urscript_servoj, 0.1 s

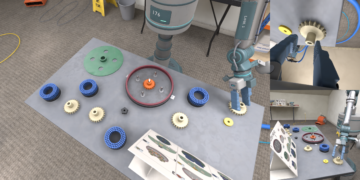R joints -56 70 86 -12 -18 8, 442 630 47, 32 58 -75, -87 49 1, 52. Torso joints 292. Base. Camera 965 369 694, -41 -31 -86, -55 84 -5
servoj([-0.9719, 1.2208, 1.4979, -0.2063, -0.3120, 0.1341])
rq_move(109)
set_torso([0.292])
set_base([0.000, 0.000, 0.0000])

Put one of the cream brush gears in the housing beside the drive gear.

servoj([-0.9715, 1.2430, 1.4798, -0.2024, -0.3191, 0.1293])
